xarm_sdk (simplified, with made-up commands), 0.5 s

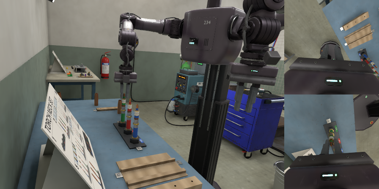R 472 -166 176, 0 0 -100, -89 45 0, 16. L 449 400 286, 0 0 -100, 63 -78 0, 20. Base. Camera 1002 612 434, -62 -74 -25, -78 62 8
right.set_servo_cartesian([471.7, -166.4, 175.8, 180.0, -0.3, -116.9])
right.set_gripper_position(120)
left.set_servo_cartesian([448.9, 400.4, 285.6, 179.8, 0.1, 38.8])
left.set_gripper_position(152)
base.move(0.0, 0.0, 0.0)

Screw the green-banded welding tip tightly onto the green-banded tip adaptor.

right.set_servo_cartesian([472.0, -166.1, 175.7, 179.9, -0.3, -49.6])
left.set_servo_cartesian([448.9, 400.2, 285.9, 179.8, 0.0, 38.8])
